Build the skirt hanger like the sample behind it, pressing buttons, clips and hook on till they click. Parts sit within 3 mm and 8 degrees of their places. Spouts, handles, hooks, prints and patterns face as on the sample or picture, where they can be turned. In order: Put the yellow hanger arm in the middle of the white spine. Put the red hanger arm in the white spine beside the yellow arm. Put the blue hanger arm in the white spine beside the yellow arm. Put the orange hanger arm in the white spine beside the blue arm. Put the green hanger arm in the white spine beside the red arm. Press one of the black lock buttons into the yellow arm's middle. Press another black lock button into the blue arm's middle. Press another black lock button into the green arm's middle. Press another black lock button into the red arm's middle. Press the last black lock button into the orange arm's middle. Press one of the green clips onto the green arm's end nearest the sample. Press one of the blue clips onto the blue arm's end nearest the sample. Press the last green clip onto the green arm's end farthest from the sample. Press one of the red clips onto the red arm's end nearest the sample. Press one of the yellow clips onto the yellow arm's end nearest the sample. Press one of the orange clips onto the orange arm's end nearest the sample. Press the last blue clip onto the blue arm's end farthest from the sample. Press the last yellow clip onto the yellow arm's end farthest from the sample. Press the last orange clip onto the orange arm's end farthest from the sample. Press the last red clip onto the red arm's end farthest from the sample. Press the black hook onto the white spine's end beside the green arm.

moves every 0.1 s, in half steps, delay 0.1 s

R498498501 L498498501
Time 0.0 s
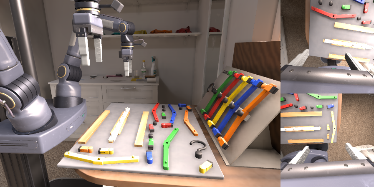C516 R463512378500600500494500400110e386458366 L483536474500600500494500400110e418458514

B505498496
B516494488
B526490480
B527490479
B519493485
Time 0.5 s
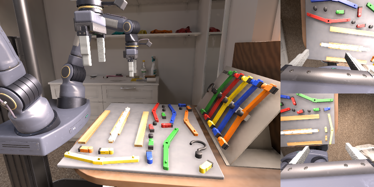C516 R468512371500600500490500401110e389458363 L491536467500600500490500401110e426458510

hold
hold
hold
hold
hold
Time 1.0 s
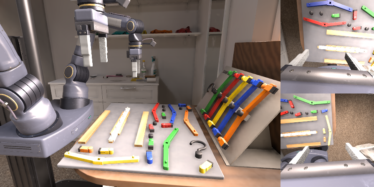C516 R469512368500600500488500401110e391458361 L494536463500600500488500401110e432458507

hold
hold
hold
hold
L498500501
E508503
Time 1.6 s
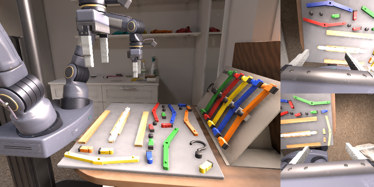C516 R470512368500600500488500401110e392458361 L495536463500600500488500401110e432458507

L498498501 E527509
E546515
E551517
E537512
hold
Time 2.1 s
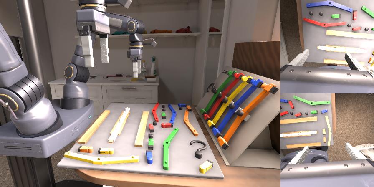C516 R470512368500600500488500401110e392458361 L495536463500600500488500401110e432458507

hold
hold
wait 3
R498500500 L498500500
R498510500e500512500 L498512500e500512500
R498528500e500530500 L498528502e500530500
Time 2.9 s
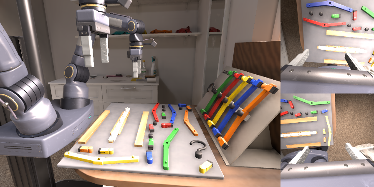C516 R470512368500600500488500401110e392458361 L495536463500600500488500401110e432458506

R498540502e500542500 L498540502e500542500
R498542500e500544500 L498542500e500544500
R498536500e500540500 L498536500e500540500
R498522502e500528500 L498522500e500528500
hold
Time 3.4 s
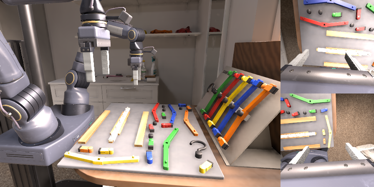C516 R470522368500600500488500401110e392467361 L495546463500600500488500401110e433468506

hold
hold
hold
hold
R496512498500500500460 L498502516500502500460
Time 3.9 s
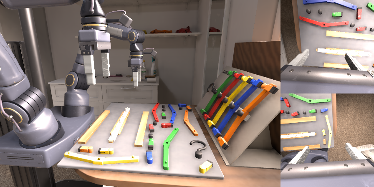C516 R470523368500600500488500401110e392469361 L495547463500600500488500401110e432470506

R494528497500500500460 L496502535500504500460
R494548497500500500460 L496504555500508500460
R491566495 L495506575500510500460
R489584491 L495508597500512500460
R489596491500500498460 L495510609500514500460
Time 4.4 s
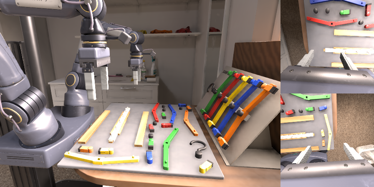C516 R468536367500600500488500401090e391469361 L494549477500600500482500402073e428469511

R489604491500500498460 L496510617500516500500
R489606489500500500466 L496510619500516500500
R489604489 L496510617502516500500
R489600489 L496510617502516500500
R489582491 L495510615500516498500
